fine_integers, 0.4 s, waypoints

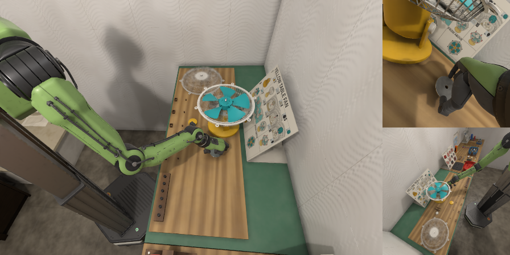R 461 -439 27, 0 0 -100, 73 -69 0, 34, tips 15 13 110, 15 80 110, 6 44 65, -10 42 57. Base. Camera 41 -718 887, 42 44 -79, 66 -75 -7
46059,-43895,2743,-28861,-12395,-47,3373,1501,1305,11045,1539,7958,10971,647,4399,6517,-975,4188,5730,0,0,0

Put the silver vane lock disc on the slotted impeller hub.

45233,-44252,4869,-29194,-11614,-59,1909,1699,3207,10646,1737,6259,10470,647,4521,6297,-976,4291,5657,0,0,4
